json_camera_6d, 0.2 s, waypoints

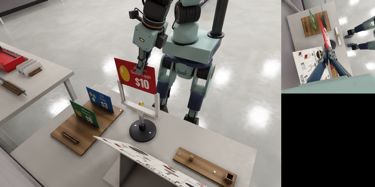R 1 -90 656, -18 59 78, 55 -60 58, 1. Base. Camera 1513, -8 -73 -68
{"arm": {"position": [0.001, -0.090, 0.656], "rotation": [-0.817, -0.534, 0.216, 0.547, -0.601, 0.582], "gripper": 0.001}, "base": [0.000, 0.000, 0.000]}

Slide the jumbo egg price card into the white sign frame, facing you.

{"arm": {"position": [0.003, -0.086, 0.658], "rotation": [-0.813, -0.545, 0.206, 0.550, -0.600, 0.582], "gripper": 0.000}, "base": [0.000, 0.000, 0.000]}
